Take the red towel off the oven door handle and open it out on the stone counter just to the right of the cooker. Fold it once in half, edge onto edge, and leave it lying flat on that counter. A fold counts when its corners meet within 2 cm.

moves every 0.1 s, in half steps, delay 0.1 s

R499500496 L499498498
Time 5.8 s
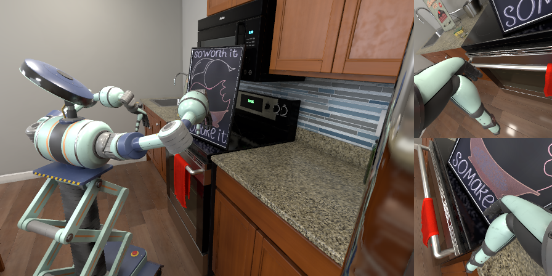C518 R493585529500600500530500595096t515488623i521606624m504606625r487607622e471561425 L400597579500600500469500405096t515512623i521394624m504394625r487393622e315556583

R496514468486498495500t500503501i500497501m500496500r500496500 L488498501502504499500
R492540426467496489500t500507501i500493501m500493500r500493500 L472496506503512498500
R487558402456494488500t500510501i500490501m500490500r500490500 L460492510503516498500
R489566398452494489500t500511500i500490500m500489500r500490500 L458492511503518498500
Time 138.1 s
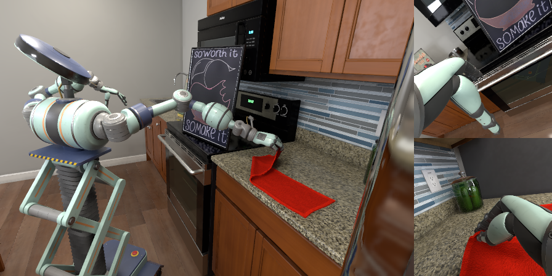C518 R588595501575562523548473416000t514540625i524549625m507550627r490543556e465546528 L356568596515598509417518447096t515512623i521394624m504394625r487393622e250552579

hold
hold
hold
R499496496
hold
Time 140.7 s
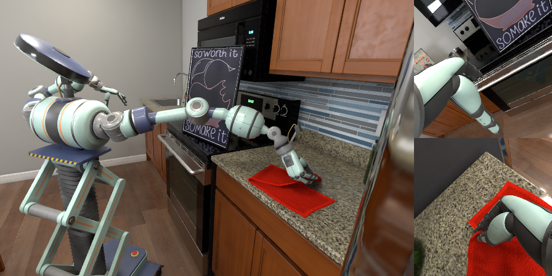C518 R599602436583554514477556421000t513540624i524549625m507550627r490543556e488548473 L356568596515598509417518447096t515512623i521394624m504394625r487393622e249552578

R478508457524528499500
R477504455522528499500
R473500453522528499500
R469494451520530500500
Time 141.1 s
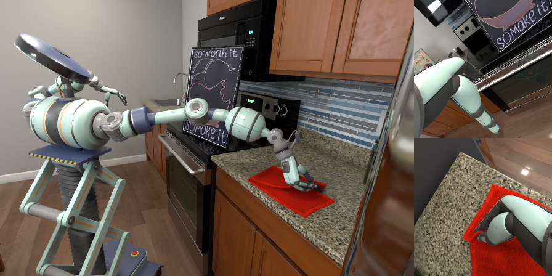C518 R595604427586551505462569439000t513540624i524549625m507550627r490543556e488548468 L356568596515598509417517447096t515512623i521394624m504394625r487393622e249552578

R466486451517532502500
R466484451514532505500
R479488468508520504500
hold
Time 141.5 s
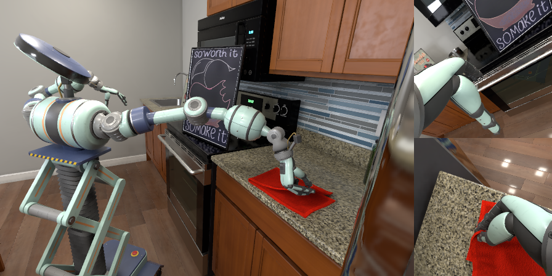C518 R588601416584553491449575458000t513540624i524549625m507550627r490543556e488547465 L356568596515598509417517447096t515512623i521394624m504394625r487393622e249552579

R498498497
hold
hold
hold
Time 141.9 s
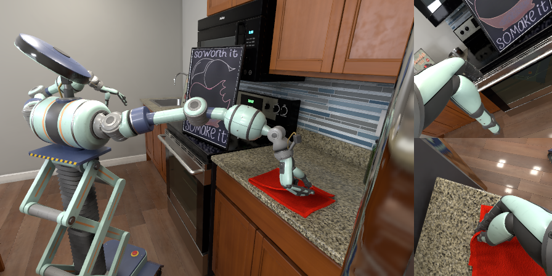C518 R588601416584553491448575458000t513540624i524549625m507550627r490543556e487547465 L356568596515598509417517447096t515512623i521394624m504394625r487393622e249552579

hold
R489510481503504500500
R479520465506508501500
R479524461508508501500
R481524467508506501500
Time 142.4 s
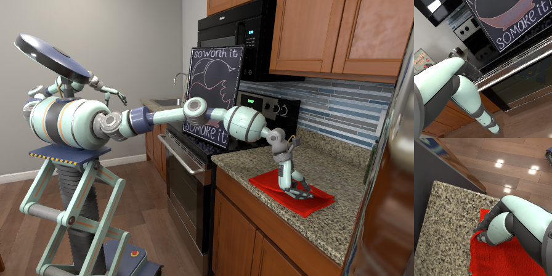C518 R585604412584554489447576462000t513540624i524549625m507550627r490543556e487547462 L356568596515598509417517447096t515512623i521394624m504394625r487393622e249552578

R484526475506506501500
R487524482504506502500
R490524487
R490522487503504500500
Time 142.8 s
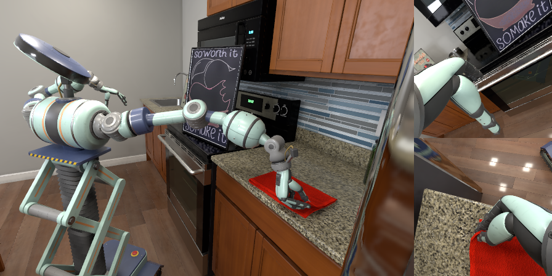C518 R582610407582555488444576468000t513540624i524549625m507550627r490543556e488549460 L356568596515598509417518447096t515512623i521394624m504394625r487393622e249552578

R492514489
hold
hold
hold
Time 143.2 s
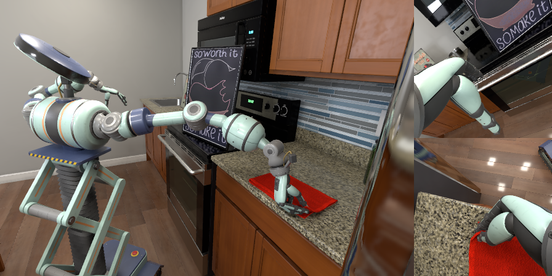C518 R581613406582555487444577469000t513540624i524549625m507550627r490543556e488550459 L356568596515598509417518447096t515512623i521394624m504394625r487393622e249552579

R500498497i493482491m497480487
R499494496t505526487i496489495m498487491r500499502
R499492496t503505496i499504499m499503497r500498506
R500490497t502490500i499515501m500515500r500499507
R500490497t503487500i500517500m500515499r500500507
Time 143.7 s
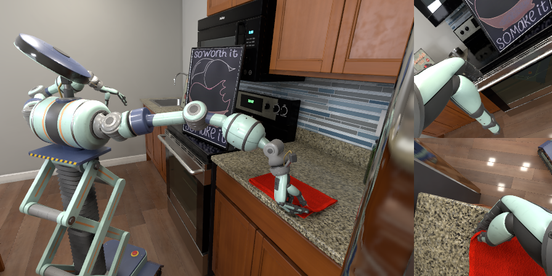C518 R581612406582556487444577469000t513540623i524551625m506553626r490541559e488549459 L356568596515598509417518447096t515512623i521394624m504394625r487393622e249552578

R498492497t502485501i499515499m500514499r500499505
R498496497t500494501i500506500m500511500
R497498492i500501500m501510501
R490498483i500498501
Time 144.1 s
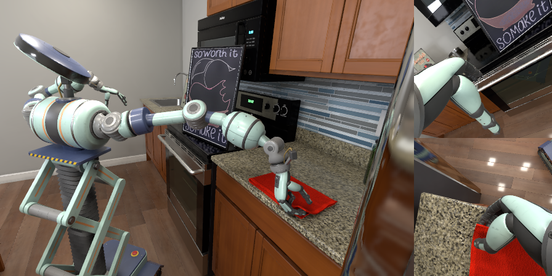C518 R581610406582555487444577469024t515527624i523567625m506564623r490540566e487548459 L356568596515598509417518447096t515512623i521394624m504394625r487393622e249552578

R481496471t500501500i500498500
R477494465m500506502
R473492463m500504502
R467482462m500502502
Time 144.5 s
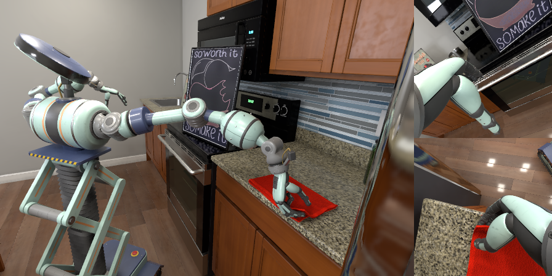C518 R577609401582555487444577470025t515528625i524565625m507569625r490540566e486545458 L356568596515598509417517447096t515512623i521394624m504394625r487393622e249552579

R459472465498500501500
R450460473496498501500m500496500
R444452482493496500500m500495499
R438444494488492504500m500495499
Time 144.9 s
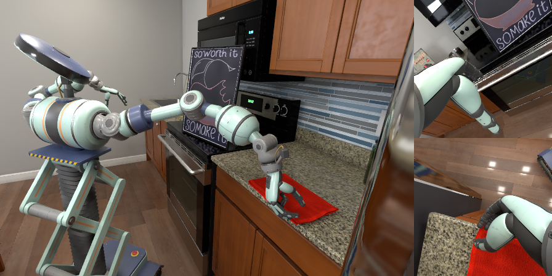C518 R567602395582555487444576467024t515528625i524565625m507569626r490540566e483534461 L356568596515598509417517447096t515512623i521394624m504394625r487393622e249552579

R434440502484490505500e466422558
R432438506482488503500e461424561
R436442505482490503500e462438563
R462464503490494503500
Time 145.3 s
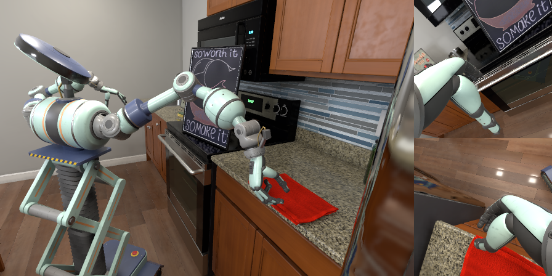C518 R552589396582556488445570454022t515528625i524565625m507565625r490540566e475517470 L356568596515598509417517447096t515512623i521394624m504394625r487393622e250552579

R487490500
hold
hold
hold
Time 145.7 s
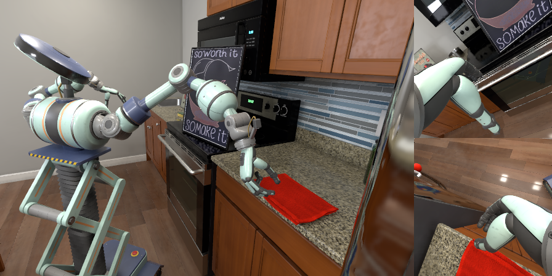C518 R549587396582556487445568451022t515528625i524565625m507565625r490540566e473516471 L356568596515598510417517447096t515512623i521394624m504394625r487393622e249552579

hold
R499498498
hold
R500498497
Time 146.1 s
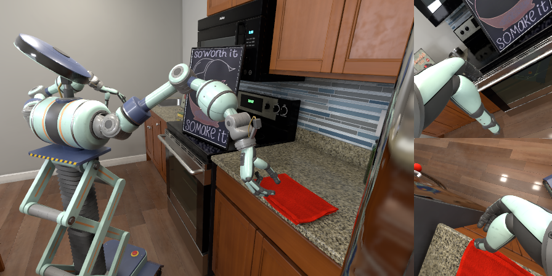C518 R549586396582556487445568451022t515528625i524565625m507565625r490540566e473516471 L356568596515598509417518447096t515512623i521394624m504394625r487393622e249552579

hold
hold
hold
R521510525489490506500
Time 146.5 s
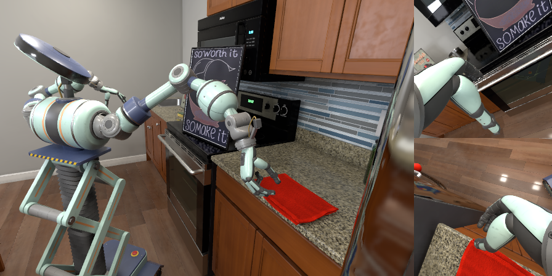C518 R549586396582556487445568451022t515528625i524565625m507565625r490540566e473516471 L356568596515598509417518447096t515512623i521394624m504394625r487393622e249552579

R544522552480480510500
R551526562477476512500
R549524563477476512500
R548524559477476512500
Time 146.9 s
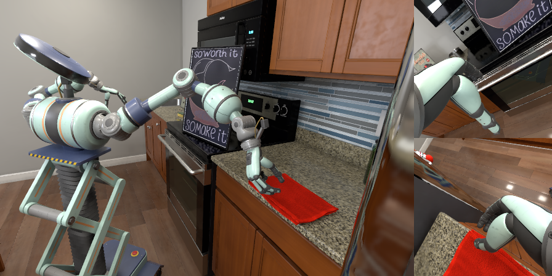C518 R558591408579561491449555434022t515528625i524565625m507565625r490540566e478523482 L356568596515598509417517447096t515512623i521394624m504394625r487393622e249552579

R547524557477476512500
R545526554481478511500
R541530552484482509500
R535536544489488506500
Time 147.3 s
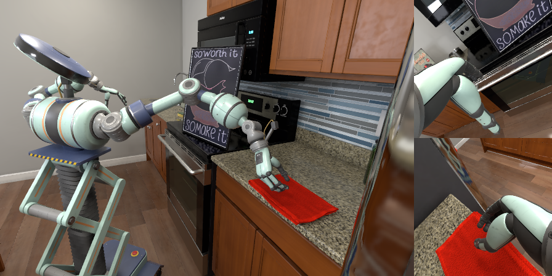C518 R569597421574567493457539418022t515528625i524565625m507565625r490540566e481534491 L356568596515598510417518447096t515512623i521394624m504394625r487393622e249552578

R529540536494494502500
R525542527
R521540522500498500500
R511524512
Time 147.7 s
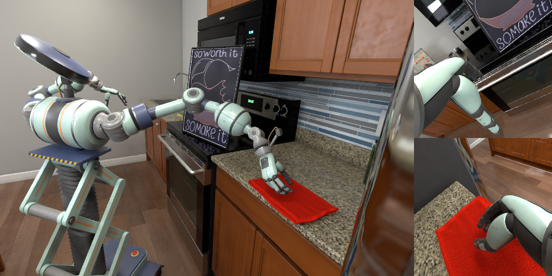C518 R575607429573568493460534415022t515528625i524565625m507565625r490540566e484543493 L356568596515598509417518447096t515512623i521394624m504394625r487393622e249552578

hold
R499498498
hold
hold
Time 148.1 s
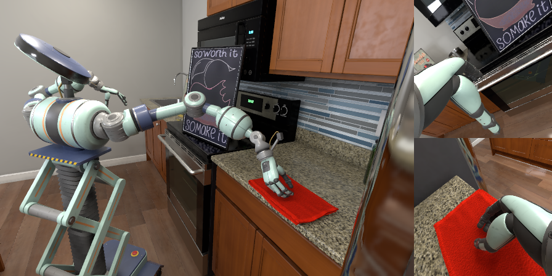C518 R576609430573568493460534415022t515528625i524565625m507565625r490540566e484544493 L356568596515598509417518447096t515512623i521394624m504394625r487393622e249552578

R499504498
R499510498
R498508497
R498502497
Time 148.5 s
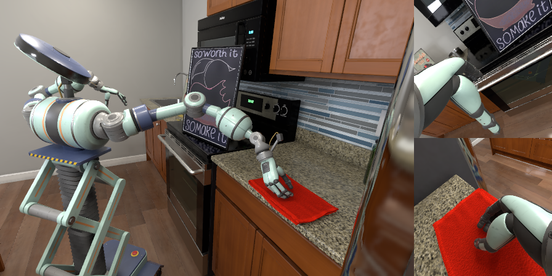C518 R576611430573568493460534415022t515528625i524565625m507565625r490540566e484545493 L356568596515598509417517447096t515512623i521394624m504394625r487393622e249552579

R498502497
R499502498
R500502497
Rm499501500
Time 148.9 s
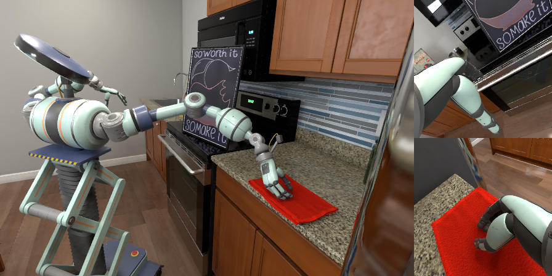C518 R576612430573568493461534415022t515528625i524565625m507565625r490540566e484545493 L356568596515598509417518447096t515512623i521394624m504394625r487393622e249552579

R503500500
R508500504
R512502506m500501501
R515502506
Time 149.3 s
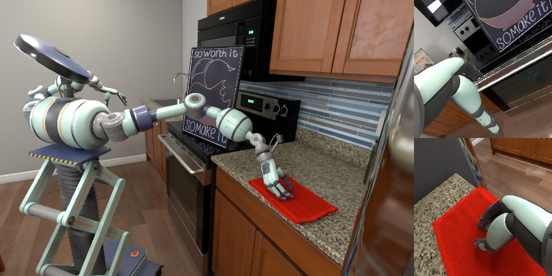C518 R577612431573568493460534415022t515528625i524565625m506565625r490540566e485547493 L356568596515598510417518447096t515512623i521394624m504394625r487393622e249552579

R516502508
R514502509
R513502508
R512502506
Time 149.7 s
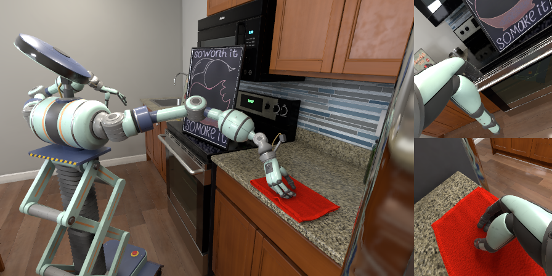C518 R581612433573568493460533414022t515528625i524565625m506565625r490540566e486550493 L356568596515598509417518447096t515512623i521394624m504394625r487393622e249552578

hold
hold
Rm500502501
hold
R499496498t500499500i500502500m500504501
